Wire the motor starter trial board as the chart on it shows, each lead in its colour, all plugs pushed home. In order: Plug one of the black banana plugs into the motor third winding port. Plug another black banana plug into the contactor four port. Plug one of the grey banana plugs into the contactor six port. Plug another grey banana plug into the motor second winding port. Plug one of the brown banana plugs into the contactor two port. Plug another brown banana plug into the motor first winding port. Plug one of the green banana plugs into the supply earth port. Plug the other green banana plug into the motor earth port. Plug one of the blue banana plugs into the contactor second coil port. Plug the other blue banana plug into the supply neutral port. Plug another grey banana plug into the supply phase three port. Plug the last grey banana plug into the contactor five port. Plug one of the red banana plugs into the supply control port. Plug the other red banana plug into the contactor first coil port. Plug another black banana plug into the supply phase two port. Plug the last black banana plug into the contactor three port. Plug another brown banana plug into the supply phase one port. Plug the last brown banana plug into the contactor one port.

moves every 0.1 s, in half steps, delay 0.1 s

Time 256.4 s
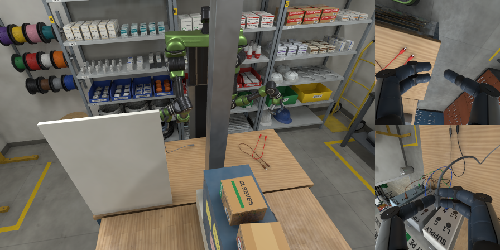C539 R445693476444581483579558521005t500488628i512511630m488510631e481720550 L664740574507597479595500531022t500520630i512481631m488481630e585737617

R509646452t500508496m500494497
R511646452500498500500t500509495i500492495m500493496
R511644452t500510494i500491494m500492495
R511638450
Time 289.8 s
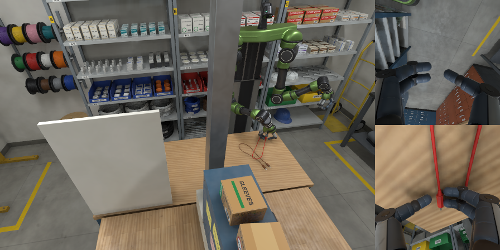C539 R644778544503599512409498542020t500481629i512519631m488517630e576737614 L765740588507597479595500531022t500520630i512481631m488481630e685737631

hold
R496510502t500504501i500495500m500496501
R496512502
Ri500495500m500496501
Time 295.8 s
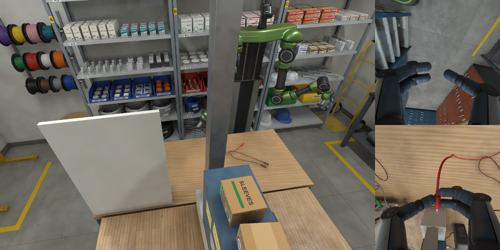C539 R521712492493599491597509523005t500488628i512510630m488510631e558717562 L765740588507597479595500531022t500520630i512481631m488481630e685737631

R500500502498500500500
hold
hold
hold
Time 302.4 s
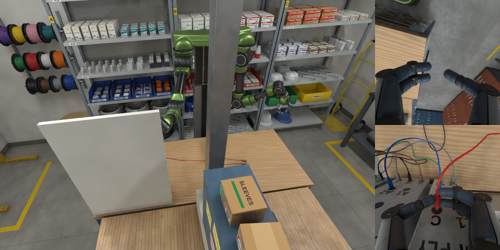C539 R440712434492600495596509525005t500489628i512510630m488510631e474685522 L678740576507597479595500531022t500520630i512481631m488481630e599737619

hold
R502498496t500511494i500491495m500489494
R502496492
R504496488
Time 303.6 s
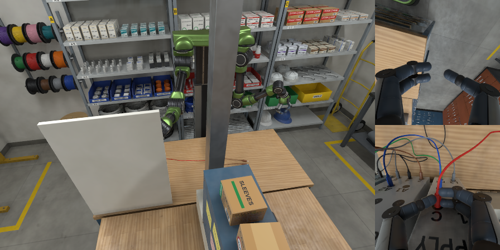C539 R441712431492600495596509525004t500490627i512510630m488511631e474681520 L678740576507597479595500531022t500520630i512481631m488481630e599737619

hold
R504498500
hold
hold
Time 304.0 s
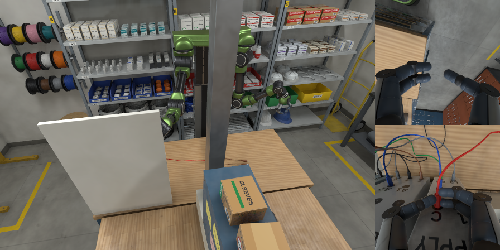C539 R441712431492600495596509525004t500490627i512510630m488511631e474682521 L678740576507597479595500531022t500520630i512481631m488481630e599737619

hold
Rt500509494i500492495m500490494
R504498500t500502498i500498498m500497497
R502498502t500494501i500506500m500505499
Rt500491502i500508500m500508499
R502496504t500491502i500509501m500508500
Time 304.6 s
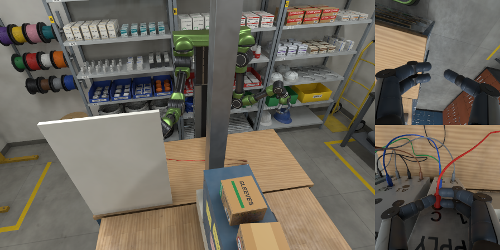C539 R441712431492600495596509525006t500488628i512511630m488512631e474683521 L678740576507597479595500531022t500520630i512481631m488481630e599737619

R500496508i500505501
R499494520t500498500i500502500m500502500
R495492534
R493490550t500501500
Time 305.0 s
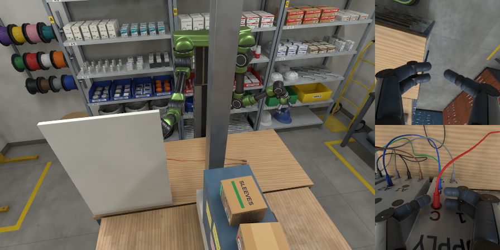C539 R441712432492600495596509525022t500479629i512519631m488519631e475684521 L679740576507597479595500531022t500520630i512481631m488481630e599737619

R492488564
R492484580
R495482592502498500500
R511490600504490500500
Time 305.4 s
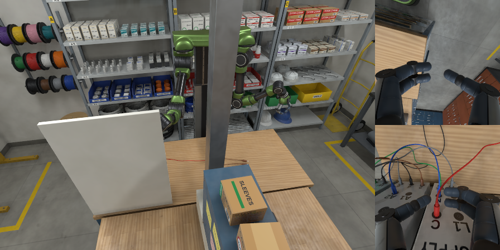C539 R440710441492600494596509525021t500480629i512519630m488519630e474693526 L678740576507597479595500531022t500520630i512481631m488481630e599737619

R535504599504482498500
R567526592506468498500
R593544585508458498500
R608556581508452500500
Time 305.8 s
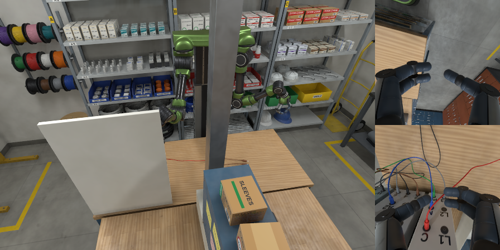C539 R444710457493600495594508534021t500480629i512519630m488519630e476706536 L678740576507597479595500531022t500520630i512481631m488481630e599737619

R616560579508450498500
R618562577508448498500
R618564577508448498500
R618564577506450498500
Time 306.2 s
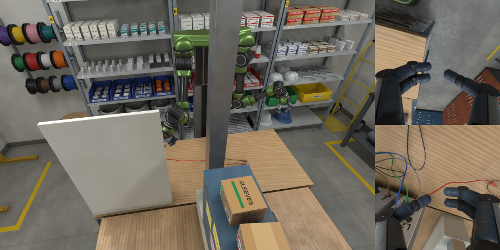C539 R461719469494600497583506556021t500480629i512519630m488519630e484719550 L679740576507597479595500531022t500520630i512481631m488481630e599737619

R618564573506450498500
R620562559506450498500
R623564542506450498500
R629564520504450496500
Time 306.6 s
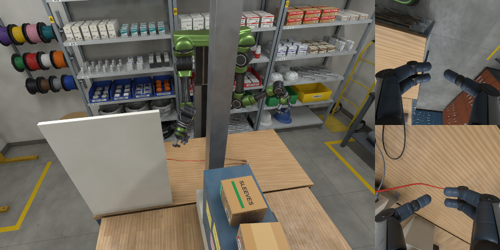C539 R484731482496600499559503580021t500480629i512519630m488519630e491728565 L679740576507597479595500531022t500520630i512481631m488481630e599737619

R632566502504452496500
R636566490502452496500
R636566486502452496500
R636566486502452496500
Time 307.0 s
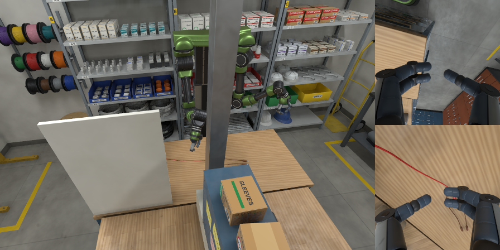C539 R506742483496600501534500594021t500480629i512519630m488519630e496730572 L679740576507597479595500531022t500520630i512481631m488481630e599737619

R636564486502454494500
R632562484502456494500
R624558484500458494500
R600546487500466496500
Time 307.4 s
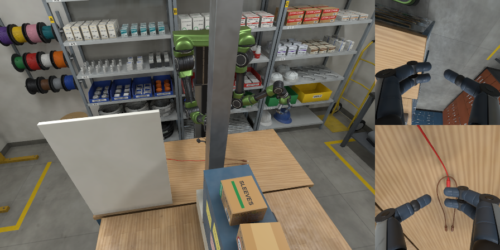C539 R529753481498600502507498600021t500480629i512519630m488519630e501730571 L679740576507597479595500531022t500520630i512481631m488481630e599737619

R572534492500476496500
R540518497
R518508499498494496500
hold
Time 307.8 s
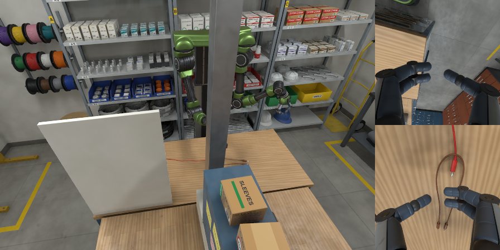C539 R543760479499600502491498600021t500480629i512519630m488519630e505728570 L679740576507597479595500531022t500520630i512481631m488481630e599737619

hold
R496498500
hold
hold
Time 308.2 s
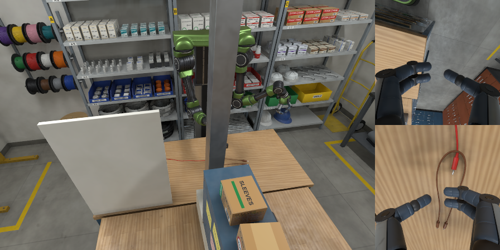C539 R544760479500600502490499599021t500480629i512519630m488519630e505728570 L679740576507597479595500531022t500520630i512481631m488481630e599737619

hold
R496498500
hold
hold
hold
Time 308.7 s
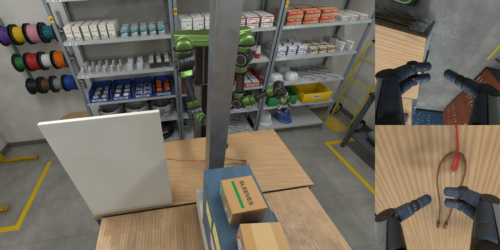C539 R544760479500600501490499599021t500480629i512519630m488519630e505728570 L679740576507597479595500531022t500520630i512481631m488481630e599737619

R498514500
R498532500
R498556500
R498570500
R498568502
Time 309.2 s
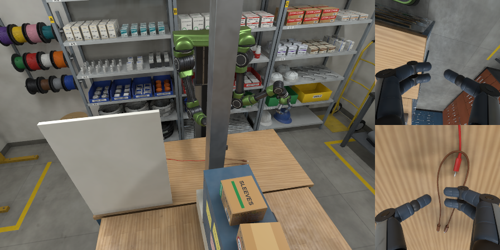C539 R544765478500600502490498599021t500480629i512519630m488519630e504729570 L679740576507597479595500531022t500520630i512481631m488481630e599737619

R498558502500500500500
R498544502
R498534502
R498524502
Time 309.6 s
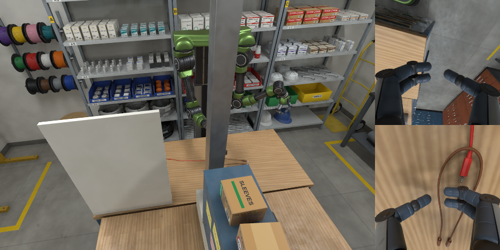C539 R544775478500600502490498599021t500480629i512519630m488519630e504729572 L679740576507597479595500531022t500520630i512481631m488481630e599737619

R498516502
hold
hold
hold
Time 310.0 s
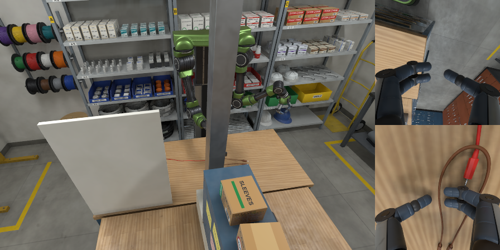C539 R544778478500600501490499599020t500481628i512519630m488519630e503729572 L679740576507597479595500531022t500520630i512481631m488481630e599737619

Rt500503501i500495500m500495500
hold
Rt500503501m500495500
Rt500504501i500495500m500495500
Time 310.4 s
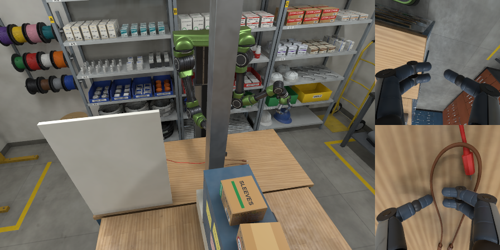C539 R544778478500600501490499599014t500484628i512515630m488515630e504729572 L679740576507597479595500531022t500520630i512481631m488481630e599737619

R498506506i500495500m500495500
R498508506t500504501i500495500m500495500
Rt500503501i500495500m500495500
Rt500503501i500495500m500495500
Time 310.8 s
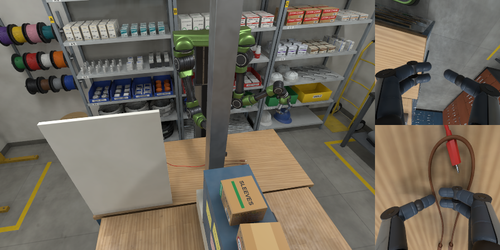C539 R544778478500600501490499599004t500488628i512510630m488510630e504729572 L679740576507597479595500531022t500520630i512481631m488481630e599737619

Rt500503501i500495500m500495500
R498510506t500503501i500495500m500495500
R498514506t500503501i500495500m500495500
R498516504t500503501i500495500m500495500
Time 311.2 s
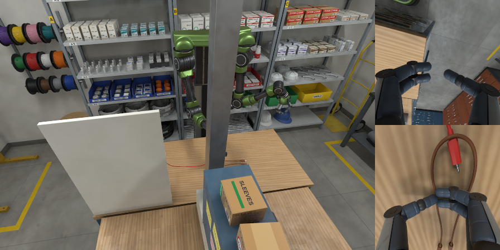C539 R544778478500600501490499599000t500492628i512505630m488505630e504729572 L679740576507597479595500531022t500520630i512481631m488481630e599737619

Rt500499501i500499500m500499500
Rt500502499i500497498m500497498
R496518506t500506497i500495497m500495497
Rt500508496i500493496m500493496
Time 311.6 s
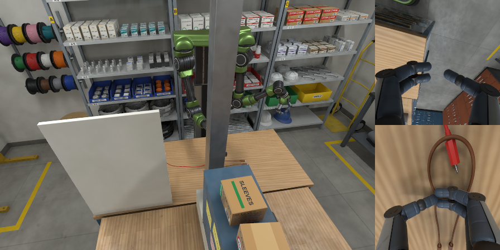C539 R544779478500600501490499599000t500492628i512504630m488503630e504729572 L679740576507597479595500531022t500520630i512481631m488481630e599737619

hold
hold
hold
hold
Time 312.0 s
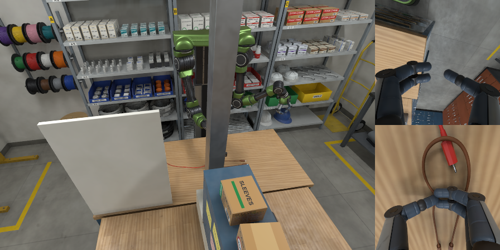C539 R544779478500600501490499599000t500493627i512503629m488503629e504729572 L679740576507597479595500531022t500520630i512481631m488481630e599737619

R496516506
hold
hold
hold
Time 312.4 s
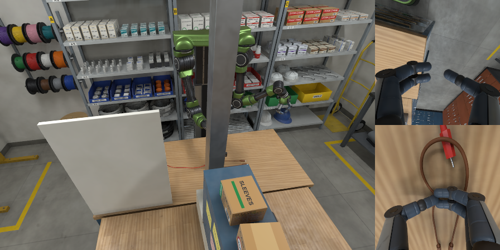C539 R544779478500600501490499599000t500493627i512503629m488503629e504729572 L679740576507597479595500531022t500520630i512481631m488481630e599737619

hold
R496512506
R496506508
R496496508
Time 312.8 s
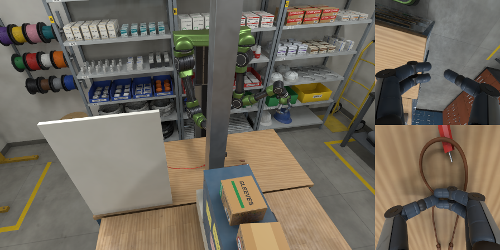C539 R544779478500600501490499599000t500493627i512503629m488502629e504729572 L679740576507597479595500531022t500520630i512481631m488481630e599737619

R494482510
R496460508
R502434504
R508412498
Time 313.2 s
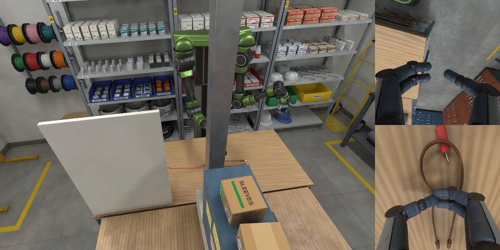C539 R543775479500600502490498599000t500493628i512503630m488502630e503730572 L679740575507597479595500531022t500520630i512481631m488481630e599737619

R512402490
R517406471
R521420453
R524452433
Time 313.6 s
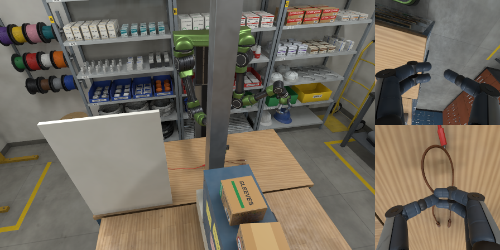C539 R545762477500600501490499599000t500493628i512503630m488502630e506728568 L679740576507597479595500531022t500520630i512481631m488481630e599737619

R526484419
R524522415
R520548421
R514568440
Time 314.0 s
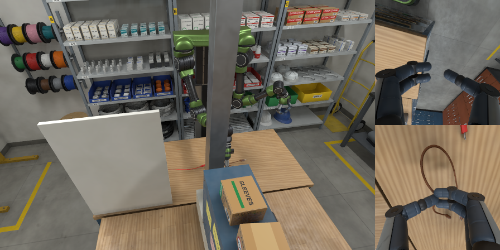C539 R550757464500600502490498599000t500493628i512503630m488502630e511720556 L679740576507597479595500531022t500520630i512481631m488481630e599737619

R509576460
R503576478
R500568490
R498552496
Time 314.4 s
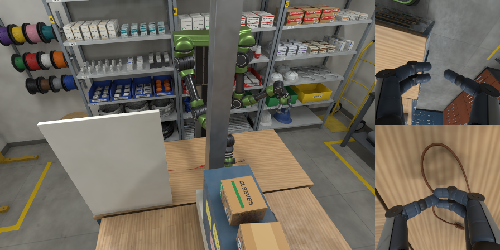C539 R552771455500600502490498599000t500493628i512502630m488502630e513715550 L679740576507597479595500531022t500520630i512481631m488481630e599737619

R498534500
R498518500
R498508502
hold
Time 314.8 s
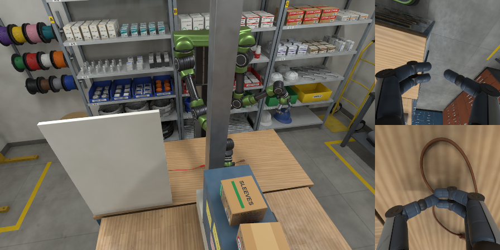C539 R552777455500600502490498599000t500493628i512502630m488502630e513714549 L679740576507597479595500531022t500520630i512481631m488481630e599737619

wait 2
Ri500495497
Rt500502498i500500498m500500498
Rt500493500i500509500m500509500
Rt500488502i500514501m500514501
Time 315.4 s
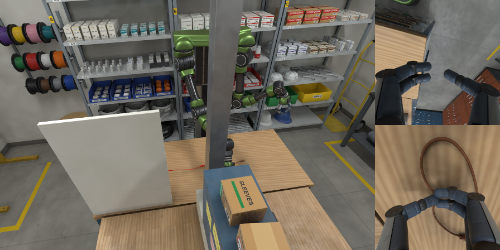C539 R552777455500600502490498599000t500493628i512503630m488503630e513714549 L679740576507597479595500531022t500520630i512481631m488481630e599737619

Rt500487502i500514501m500514501
Rt500492502
hold
hold
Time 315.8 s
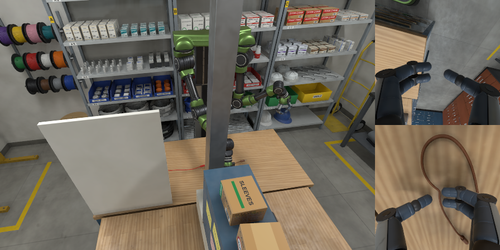C539 R552777455500600502490498599018t500481629i512517630m488517630e513714549 L679740576507597479595500531022t500520630i512481631m488481630e599737619

hold
R498496502
hold
R498496502
R498496502
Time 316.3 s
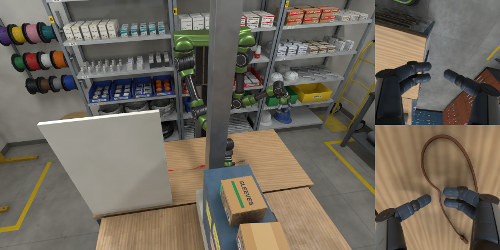C539 R552777455500600502490498599021t500480630i512518630m488518630e513714550 L679740576507597479595500531022t500520630i512481631m488481630e599737619

R498494502
R498490502
R498480502
R494466506
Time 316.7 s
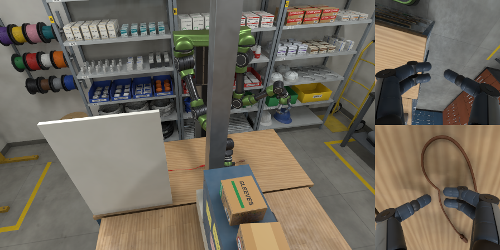C539 R552776455500600502490498599021t500480630i512518630m488518630e513714550 L679740576507597479595500531022t500520630i512481631m488481630e599737619

R484448516
R471436529
R455434547500504498500
R442442560500506496500
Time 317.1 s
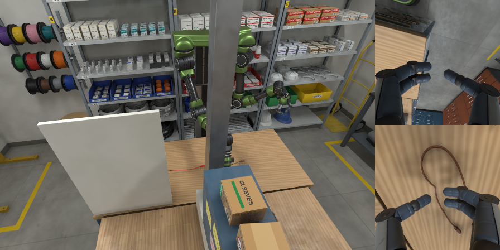C539 R549767457500600501490499599021t500480630i512518630m488518630e512717552 L679740576507597479595500531022t500520630i512481631m488481630e599737619

R428456574502510492500
R420468582502512488500
R415476587502514488500
R417480586502514488500
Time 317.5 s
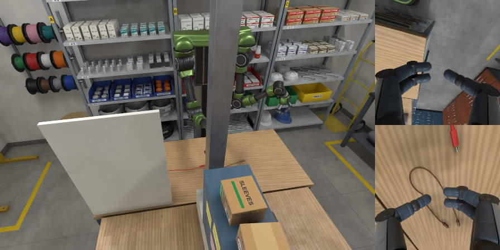C539 R540760468504600501495499600021t500480630i512518630m488518630e505725563 L679740576507597479595500531022t500520630i512481631m488481630e599737619

R426484576502512490500
R444488560502508492500
R465492537502504494500
hold
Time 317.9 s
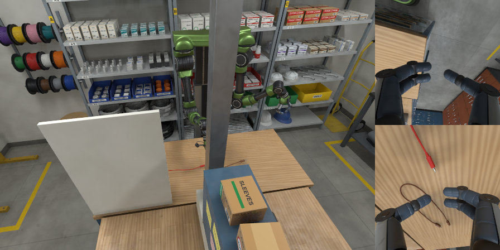C539 R527757481511599500502499600021t500480630i512518630m488518630e497732575 L679740576507597479595500531022t500520630i512481631m488481630e599737619

hold
hold
R498500502
hold
hold
